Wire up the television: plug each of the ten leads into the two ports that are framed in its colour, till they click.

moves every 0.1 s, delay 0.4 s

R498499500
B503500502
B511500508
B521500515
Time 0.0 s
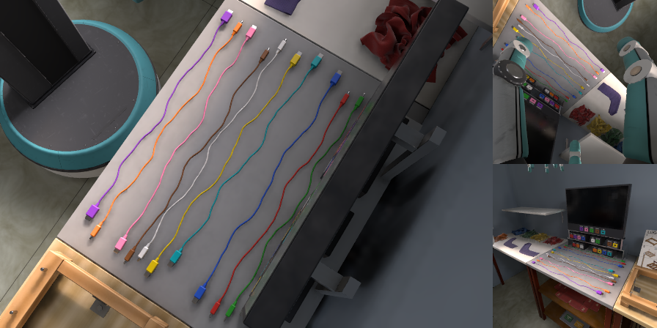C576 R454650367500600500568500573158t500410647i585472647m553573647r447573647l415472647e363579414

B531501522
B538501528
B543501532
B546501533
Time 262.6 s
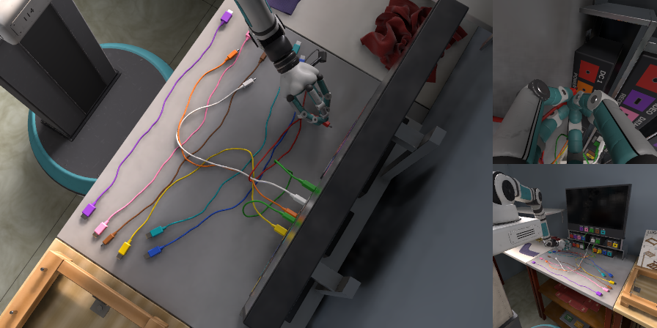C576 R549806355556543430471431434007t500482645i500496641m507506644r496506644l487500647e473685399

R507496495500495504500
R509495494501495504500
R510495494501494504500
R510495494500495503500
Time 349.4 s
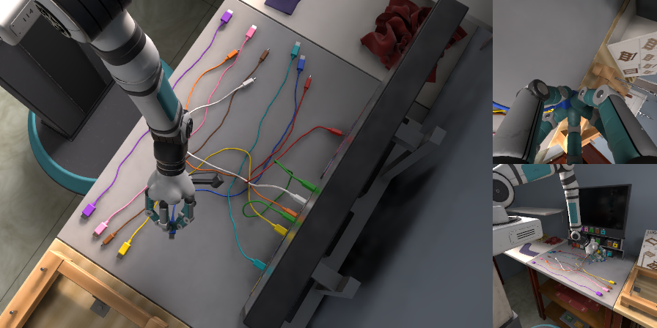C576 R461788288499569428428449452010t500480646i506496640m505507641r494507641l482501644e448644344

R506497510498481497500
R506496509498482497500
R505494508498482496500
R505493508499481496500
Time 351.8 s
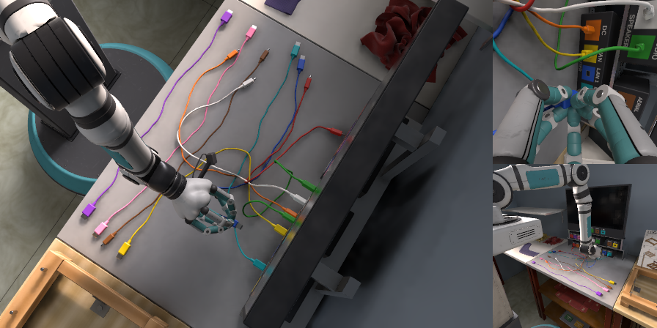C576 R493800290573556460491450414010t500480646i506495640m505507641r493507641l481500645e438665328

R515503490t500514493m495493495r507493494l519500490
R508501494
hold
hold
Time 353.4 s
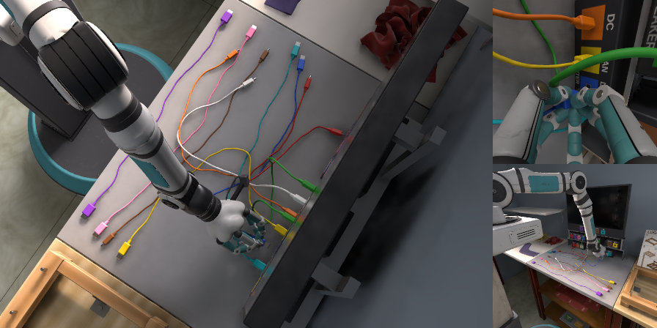C576 R509806280566566464491459409009t500481646i506496640m506507641r494507641l483502644e443669331

R503499498
R503499498
hold
hold
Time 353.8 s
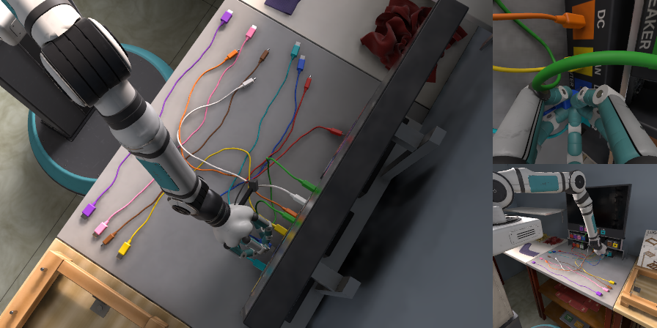C576 R512805278564568465491461408009t500481646i506496640m506507641r494507641l483502644e444670332

hold
R503498499498500501500
R503497499495500503500
R504498500493500503500
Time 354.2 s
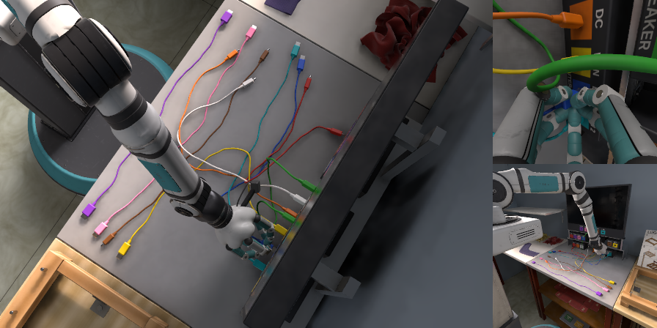C576 R513805277564569465491461408009t500481646i506495640m506507641r494507641l483502644e444670332

R504500501494500502500
R503500499499500499500
R502500497505500497500
R501499496507500495500
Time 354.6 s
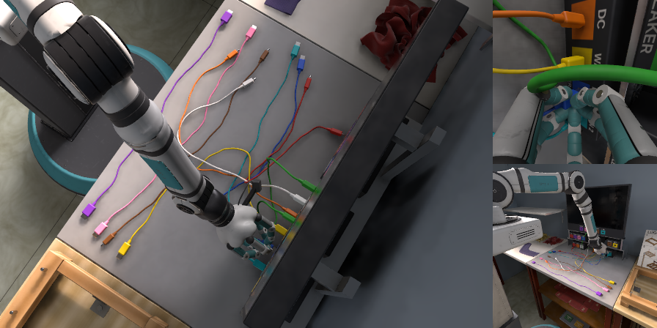C576 R513805277561569461493456410009t500481646i506496639m505507641r494507641l483502644e445669333

R501498496507500494500
R502498497506500495500
R502498498504500497500
R502499500499500500500t500514492i494504496m494492494r507492494
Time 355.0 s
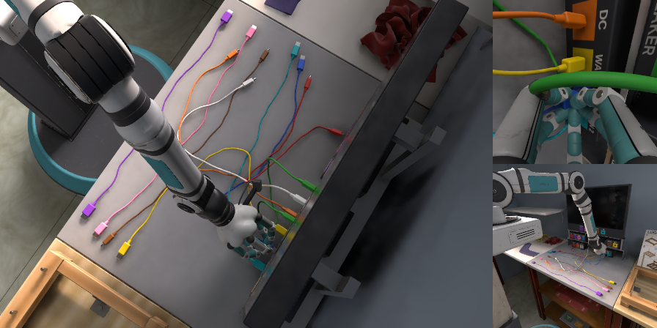C576 R513805277563569464492460409009t500481646i506496639m506507641r494507641l483502644e444670332

R503500501494500503500
R503499501493500504500
R503498500494500503500
R502499499496500502500
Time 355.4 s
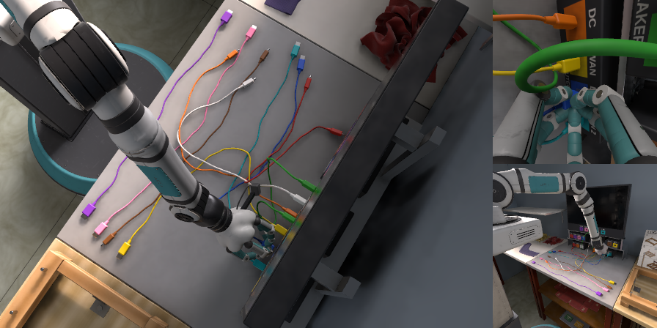C576 R513805277565569468490465407009t500481646i506496639m506507641r494507641l483502644e443671331

R502499499
hold
hold
hold
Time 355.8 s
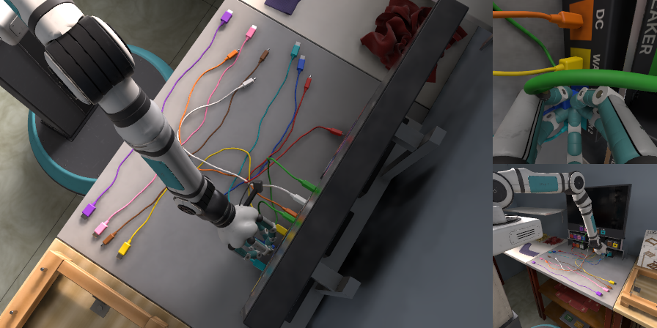C576 R514805277562569462492458410009t500481646i506496639m506507641r494507642l483502644e445670333

R503497499498500500500
R504498499495500502500
R504499501492500504500
R504500500495500502500
R502501497503500497500
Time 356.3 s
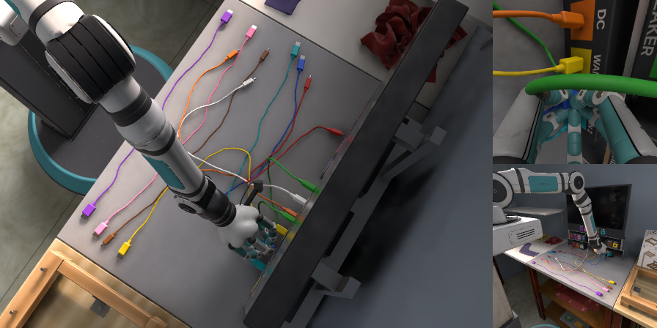C576 R514805277561569462492457410009t500481646i505496639m506507641r494507642l483502644e445670333

R501501495509500493500
R500499494511500492500
R501497495510500493500
R502497497508500494500
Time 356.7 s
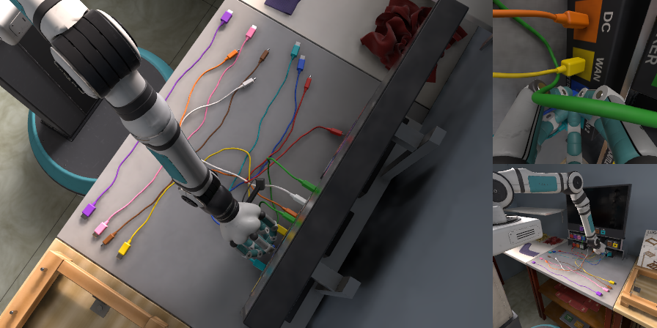C576 R514805277560569459493453412009t500481645i505496639m505507641r493508642l482502644e446670334

R503498499503500497500
R505500501495500502500
R505500501491500505500
R504499500491499504500
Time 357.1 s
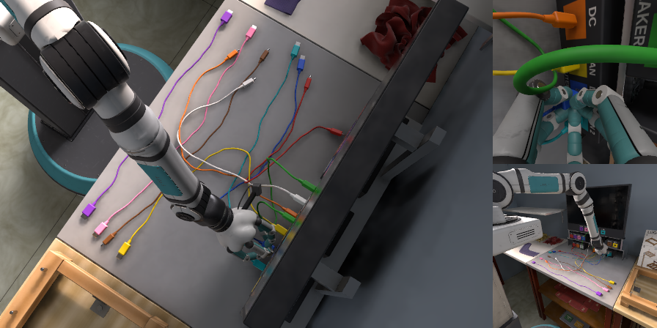C576 R514805276566568469489468406009t500481646i505496639m506507641r494507641l483502644e442671331

R503498499494499503500
hold
hold
hold
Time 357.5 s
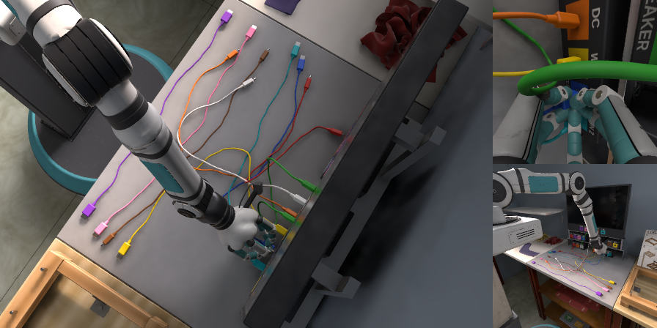C576 R514805277563569463492459409009t500481646i505496639m506507641r494507642l483502644e445671333

R504499498498500497500t500519490i490506493m490487489r510487489l524498486
R505499497495500493500t500520489i489506492m489486488r511486488l525499485
R506499497493500491500i489506491r511486487l525499484
R505499497491499490500t500520488i489506492m490486488r512486487
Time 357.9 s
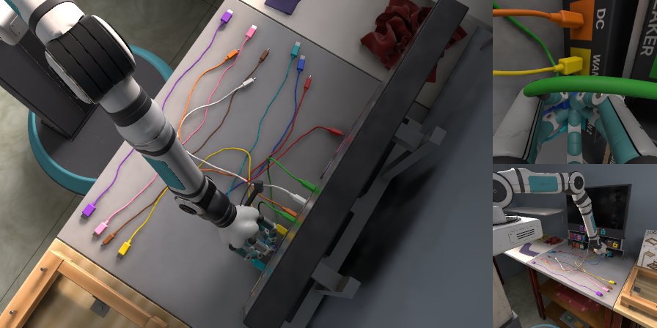C576 R514805277562569462493457410009t500481646i505496639m506507641r494507642l483502644e445670333

R505498497492499491500
R506497496
R508497496
R509498496
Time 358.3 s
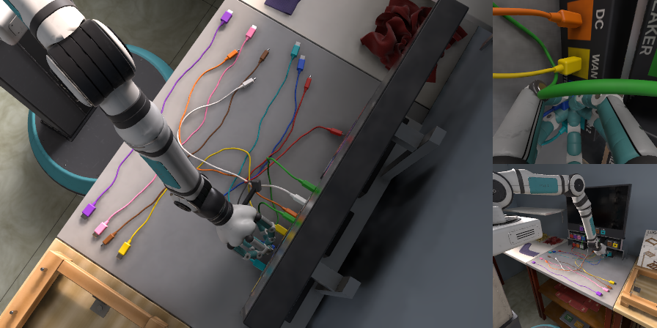C576 R514805277568559458488451413008t500481646i503496638m504506641r493507642l483502644e445674333

R510499495
R510500494
R510500493
R511499492i494506496
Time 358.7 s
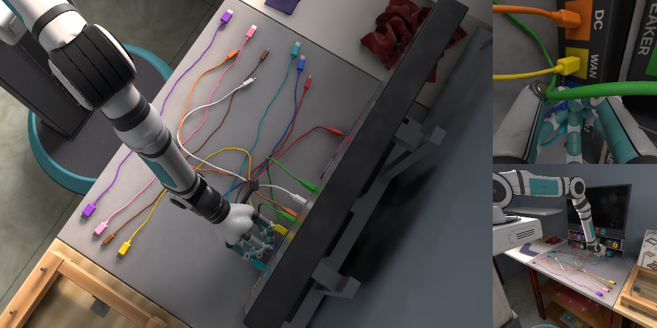C576 R514805277570556456487450415008t500482645i501496637m505506641r494507642l483503644e445676332

R512499492
R513500492
R512501493
R508501494t500517490i501504502m489492490l524495487
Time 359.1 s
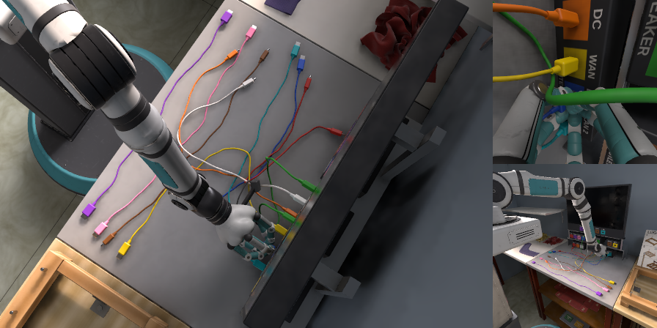C576 R515805276570556456487450415007t500482645i498496635m505505641r494508642l483503643e445676333

hold
hold
R508499493t500514492i504501504m492494493r506488491l520498489
R508497493499499500500t500504497i515498510m500505500r498499498l509496496
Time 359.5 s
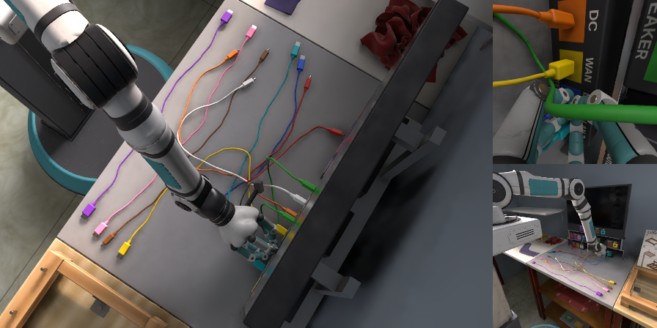C576 R517805275571555456487449415004t500484644i494498631m506501639r497507641l484506642e445677333

R509496493497498501500t500492501i528493514m509517506r489511504l494492502
R509495492495497501500t500488502i533492516m512521507r486516506l487490504
R509494492494496502500t500487503i531493515m514525509l486489505
R509493492493495503500i520500508m515528511r491514506l488490504
R510492492492494504500i516499506m517531512r493514506l497492502
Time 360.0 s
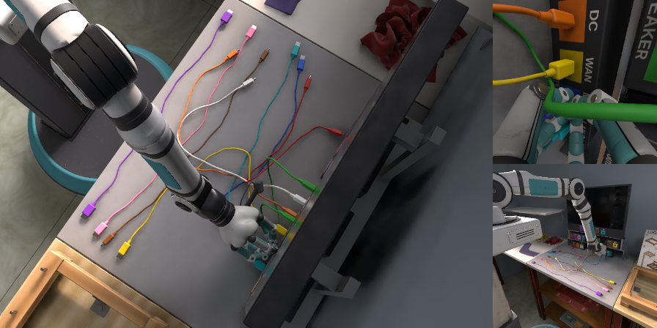C576 R517805275570556457489448415008t500482644i496496631m507501639r496509640l483505642e445677333

R511492492490493505500t500501500i516499506m519533512r494514505l502496500
R512491492490493505500i517500506m522535512r495515505
R514491492491493505500i517501506m525535512r496515505
R514492491494495503500i516502505m527536511
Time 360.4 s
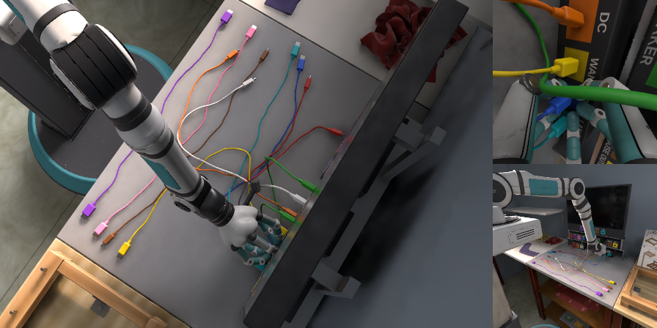C576 R516804276571556457498440420027t500469647i517490642m506509638r484517644l469492647e445676333

R515492491496497500500i515503505m529537511r498514505
R513494492497499497500i515503504m531538511r499514504
R510496494496500494500i514503504m532539510r500514504
R505498497495500491500i513503503m534540509r501513503
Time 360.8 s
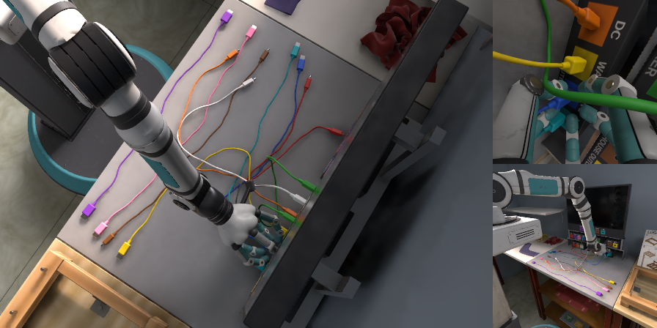C576 R516804276570557456509432427034t500471647i525489646m507515640r480520646l472491647e445675333

R501500499494500489500m534539508r501511503
R497501501494500489500i506502501r502507501
R494502504494500490500t500502500i495500499m516516505r503496499l502501500
R494502504495500491500t500506500i486500498m498496500r504487497l505502500
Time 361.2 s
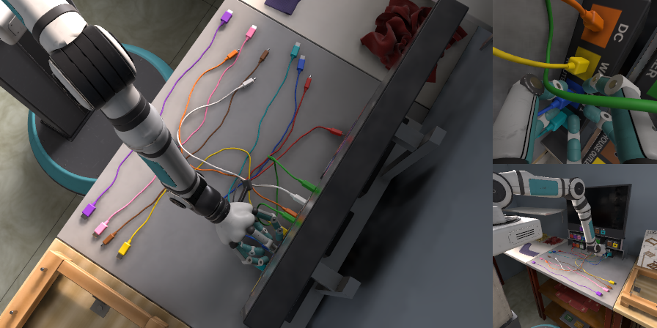C576 R514805277574550454504429430043t500471647i533491648m513522644r480528649l472491647e444678332

R492502505496500493500t500509500i483501497m486481496r506484497l508502500
R493502505498500496500t500510500i484502498m485481496r507485498l500499500
Rt500502500i486503499m489486498r507488499
Rt500498499i494501499m492489498r503494499
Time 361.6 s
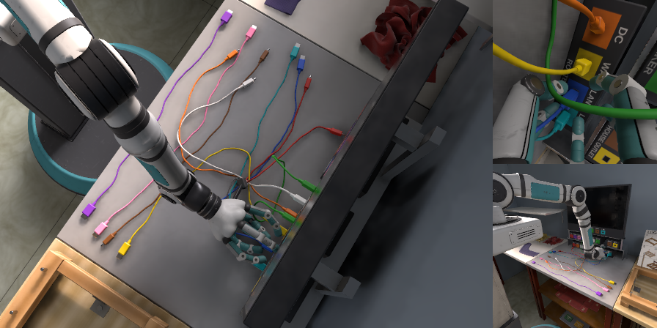C576 R512806278580534451493424436055t500473647i533492649m528537651r483529649l474492647e443687331

Ri494502499m496495499r503495499
Rm496495499r501499499
Rt500503499i498501499m498498499r502497498l503499499
Rt500508497i492502495m495493495r506492495l509502496
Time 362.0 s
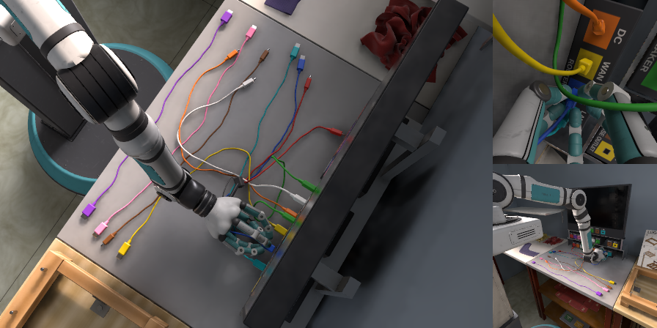C576 R511806279581531450491423437024t500478647i516495647m512517647r490514647l476494646e442689331

R500500499t500512494i487504491m492488491r509487491l515503492
R502500498t500510495m493490493l513502494
R505499497500501499500t500503499i496502498m498498499r503495497l505500498
R506498496i496502498m498498499
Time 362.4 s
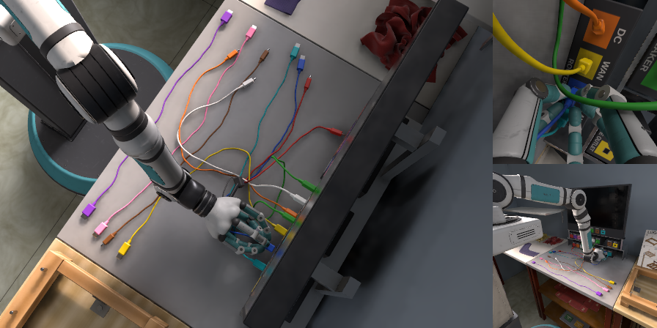C576 R511806279581531450491423437017t500479646i513496645m508511645r492512646l479495645e442689331

R508498495
R509498493t500501500i498501499m499499500r502497498l504500499
R511498492
R513498492
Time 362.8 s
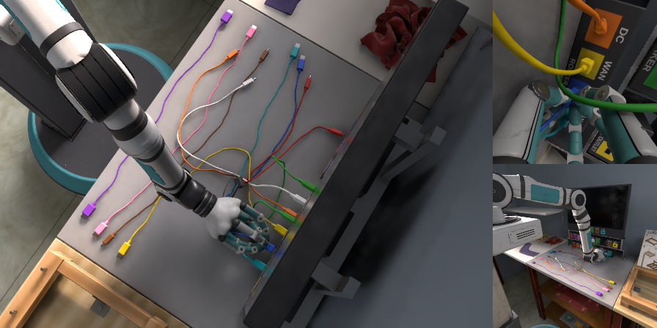C576 R511807279580532450491423437010t500483644i511496644m506508643r494509644l481495645e442689332

R514497492
R516497491
R518497489
R501501499500500500500
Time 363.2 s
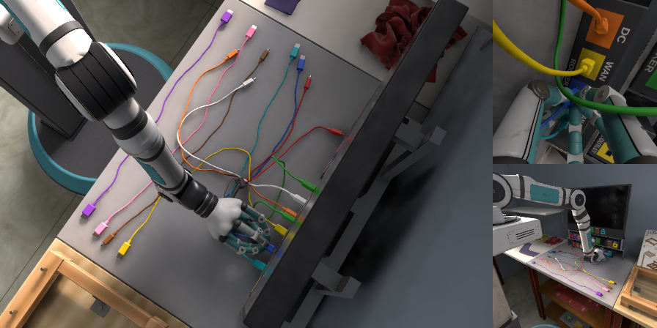C576 R511807279580533450491424436011t500482644i511496644m507509644r494510644l480496645e442689332

hold
hold
Ri497501499
hold
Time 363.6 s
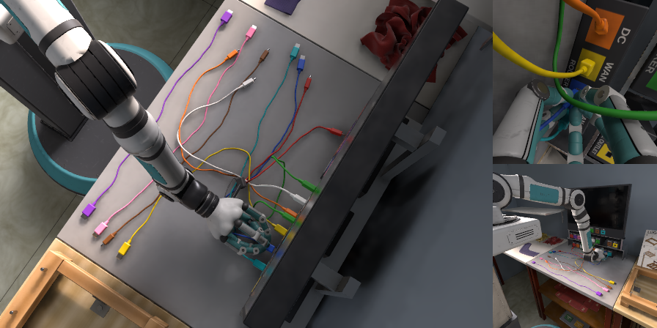C576 R511807279579534450492424436012t500482644i511496644m507509644r493510645l479496645e443688332

hold
R501501498501500501500i498501499
R499501498501500502500t500495502i505499502m501502502r497502502l497496502
R494500501500500500500t500498501i501500500m500501500r499499500l501497500
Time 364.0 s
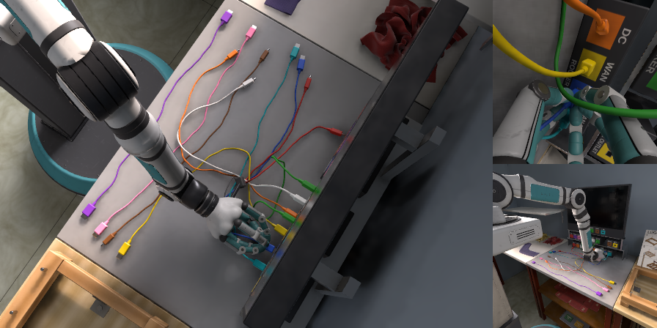C576 R511807279579534450492424436012t500483644i511496644m507509644r494511645l480497645e443688332

R490499504499500497500t500502499i496501498m497496497r501495497l505499498
R492500504
R495500503t500503499r503495498
Ri496502498r503497499l502500500
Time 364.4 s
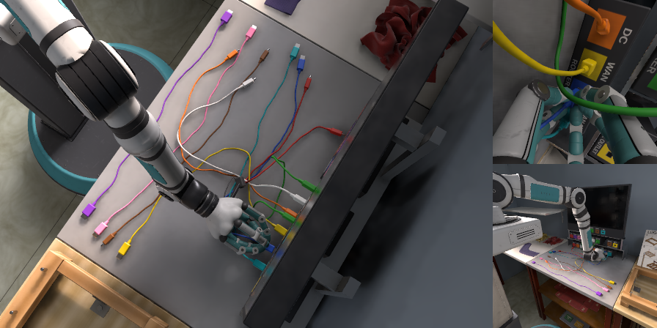C576 R510807279579535450493424435015t500480645i513496645m508510646r493512646l480495645e443687332

Rt500497503i505500503m502503503r499504503l496498503
Rt500500502r499503502l499499503
Rt500502502l500499502
Rt500504501l503500501
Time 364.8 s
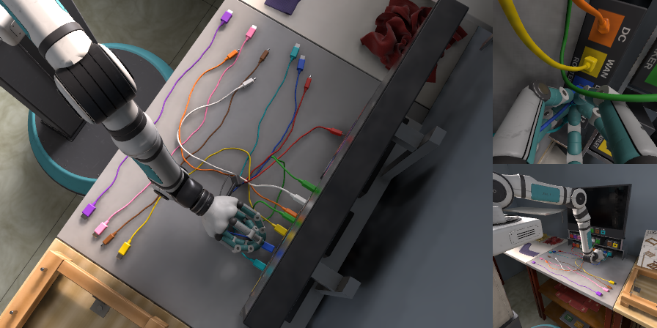C576 R509807280580534450492424436009t500484644i510495644m506508644r493508644l485496643e442687331

Rt500504501l504500501
Rt500503499i495501498m498497499r502498499l503500499
Rt500507496i488504494m493491495r507491495l510503495
Rt500511493i482506490m489486490r510486491l515505490
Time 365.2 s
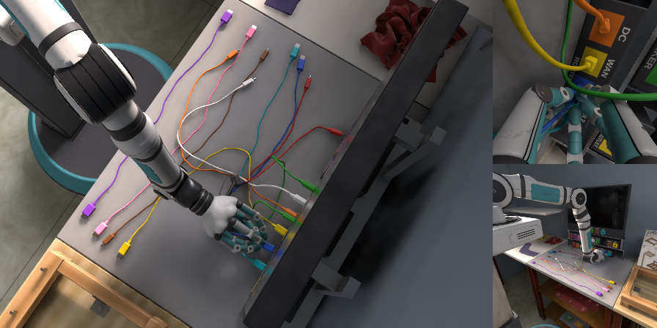C576 R508807280580534450491424436012t500485647i515495647m508511646r492510646l484495646e442688331

Ri486505492m491489492r509488492l512504492
Rt500505497i491503495m496495496r506492495l506502496
Rt500503498i492503496m498498499r505493496l505501497
R501499499i493502497m499498499r505494496
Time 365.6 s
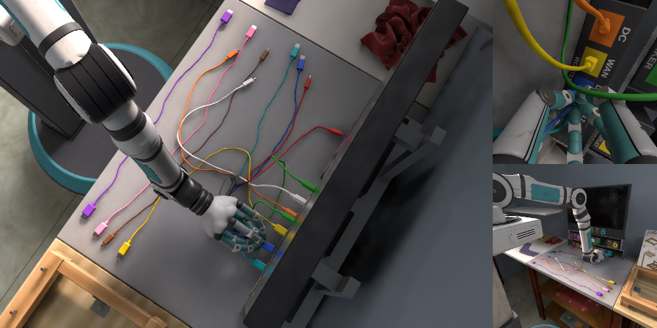C576 R508807280580533450491424436005t500488646i511496646m505506645r493509646l488496645e442688331

R503499498m499498499l505501498
R505499497i493503496l505501497
R506498495t500504498i492503496m498497498r506493495l506501497
R508498493t500505498i492504495l507502496
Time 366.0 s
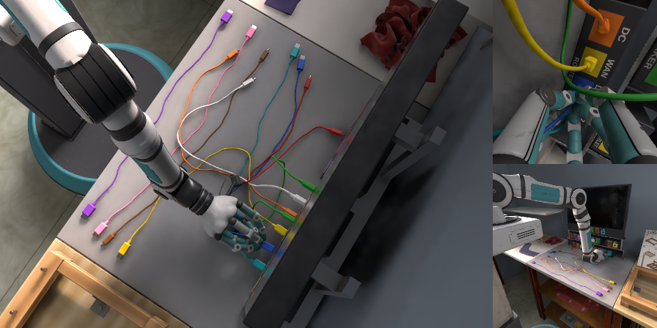C576 R508807280580533450491424436004t500488645i511496646m504505644r492509646l488496645e442688331

R509498492t500506497i491504495m497496497r507492494l508502496
R511498492
R513498492t500505497m498497498r507493495l507503496
R515497491
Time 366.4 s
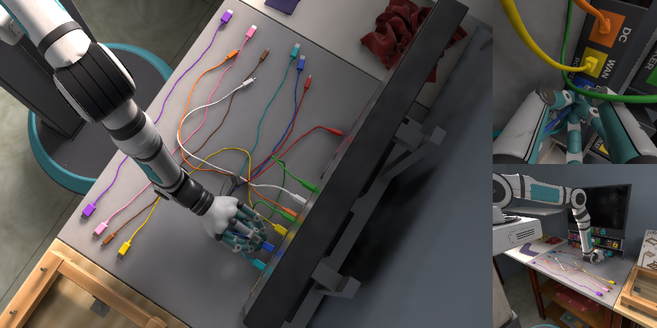C576 R509808280580534450492424435003t500488646i511495646m503504643r492508646l488496645e442688331

R516496491t500506497r508493494l508503495
R518496489t500507496i489506494m497496497r509492493l510504494
R518496488t500509495i487506492m495494496r510490492l512504493
R501501499500500500500t500510494i485507491m494493494r512489491l513505492
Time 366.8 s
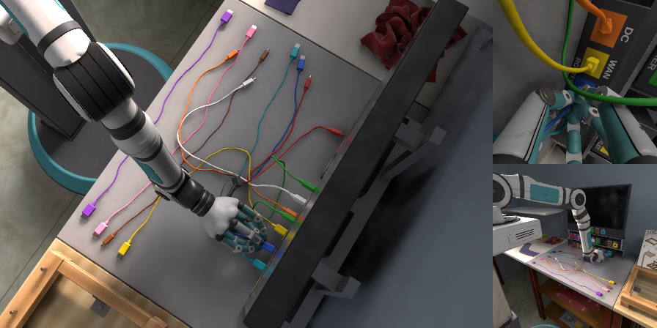C576 R509808279579534450492424435003t500488646i511494645m503504642r492508646l487495645e442689331

Rt500511494i484508490m494492494r512488491l514506492
hold
Rr512487490
hold
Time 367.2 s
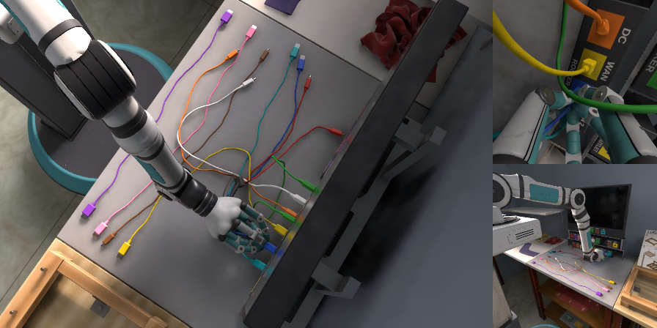C576 R510807280579534450492424435003t500488646i510495645m503504643r491508646l488495645e443688332

hold
R501500498501500501500t500510494i485507490
R499499500501500502500t500504496i492504494m498498497r507494494l506503495
R496499502501500503500t500492500i506500499m507510502r498506499l493499500
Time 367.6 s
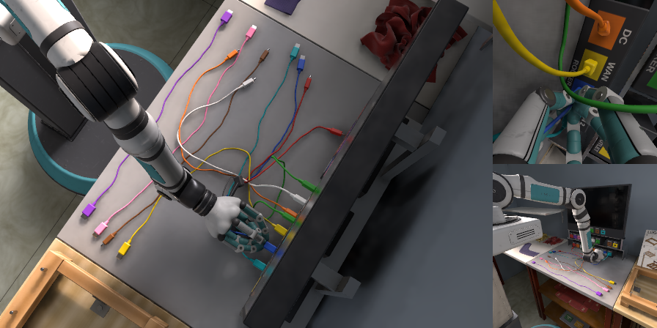C576 R510808280579534450492424435003t500488646i511495646m503504643r492508646l489496645e443688332

R492498504502500503500t500483501i516496501m513519504r492515501l485496502
R486495508504500505500t500483502i516496501m513518504r491514501l483495502
R482493511505500507500t500490501l484494502
R476491516506500509500l489495501
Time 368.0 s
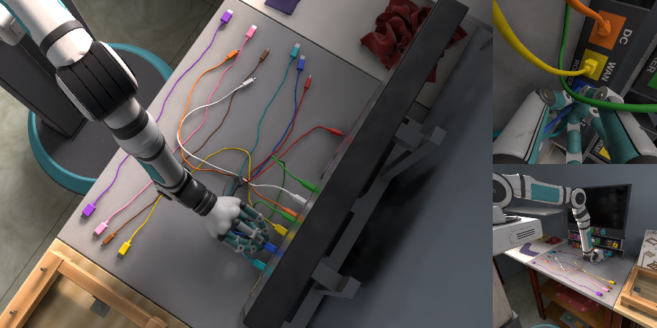C576 R510808280579537450493425434006t500487645i512495645m504506642r492509645l488496644e443687332

R472485518507500511500i502499501l492496501
R476469515506500509500
R483454510504500506500l502501500
R488446507502500504500l505502500
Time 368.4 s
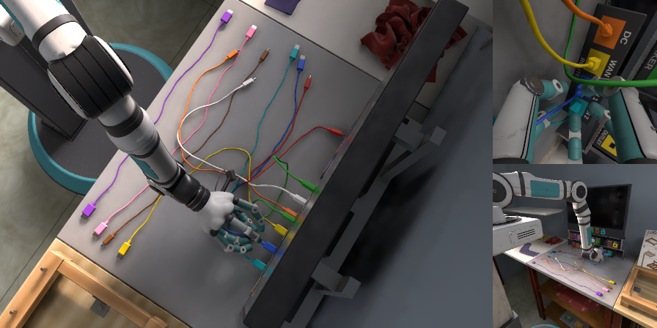C576 R502806285574548453501429429041t500471647i527491646m517523646r484523646l470491646e442676330

R491443505501500502500
R492443505501500502500l503501500
R489448507502500502500t500498500i502500500m501501500r499502500l500500499
R478469514502500502500
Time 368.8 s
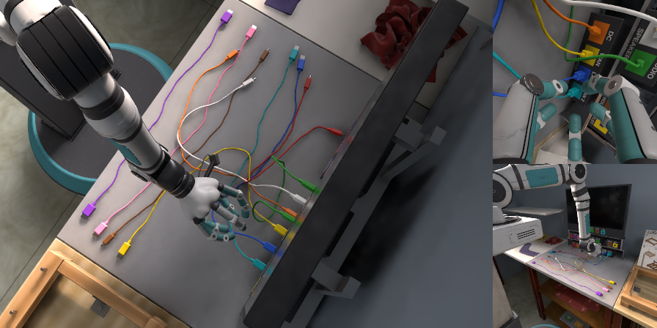C576 R494789290569558456508434425042t500471647i528491647m517524646r483523646l469490647e439652332

R467495519502501502500m501501500l499500500
R463519517501505502500
R465532512501510502500
R471531505501515502500
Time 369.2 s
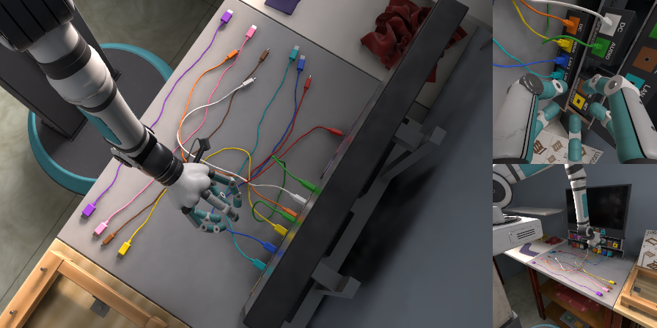C576 R488769294567561458510436423045t500469647i529491647m518524646r483524646l471490646e432631338

R476523499502518502500
R479516496502519502500
R481511494502520502500
R482508494502520502500
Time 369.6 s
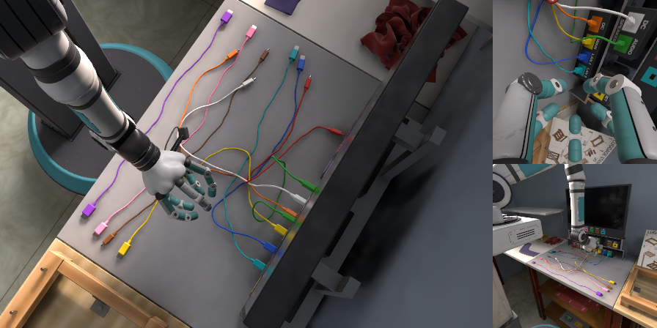C576 R473780298558564450501438421046t500469647i530491647m518525647r482525646l470490647e433638334

R483506494502519502500
R482504493503519502500
R482503493503519501500
R482502493502519501500
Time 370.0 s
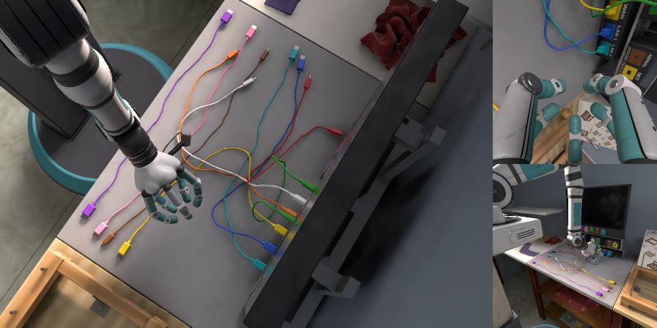C576 R464786296540568438480441422046t500469647i530491647m518525647r482525646l470490647e438642335

R481501494502519501500
R482500494503519501500
R482500494503520501500
R481500493503520500500
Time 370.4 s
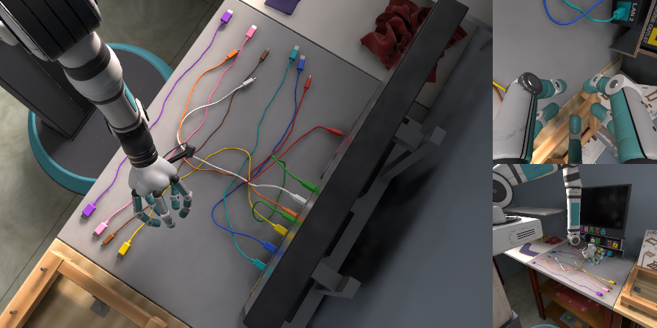C576 R456788292520571432459443428046t500469647i530491647m518525647r482525646l470490647e440642338

R480501493503519500500
R480501493503519500500
R481501494503519500500
R481502494503519500500
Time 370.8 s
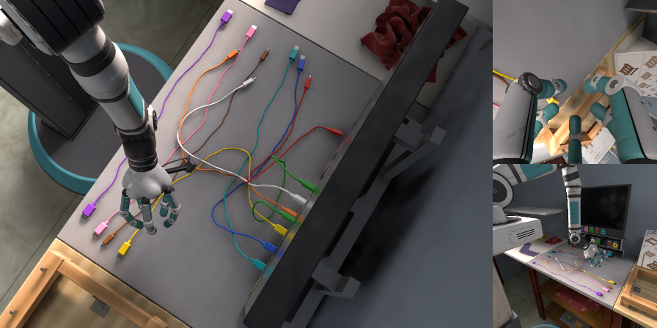C576 R448789289500574433440446441046t500469647i530491647m518525647r482525646l470490647e441641339

R481503494503519499500
R482506494503518499500
R484510495502515499500
R488515497501511499500
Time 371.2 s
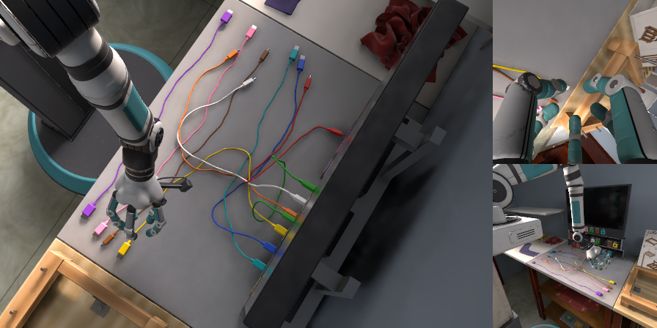C576 R439790286482577439426448457046t500469647i530491647m518525647r482525646l470490647e439641337

R492517498501508500500
R495511499
R498503500500501500500
hold
